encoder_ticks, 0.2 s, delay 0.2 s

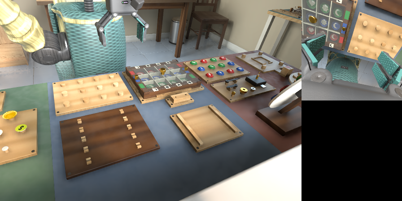R joints 154 26 67 113 -35 -82 70, 479 24 153, 0 1 -100, 0 -100 -1, 112. Torso joints 205. Camera 1049 -156 381, -70 37 -61, 41 91 7
3797,2346,2810,3331,1653,1116,2844,112,205

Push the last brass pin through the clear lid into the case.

3799,2348,2811,3328,1656,1109,2843,112,205
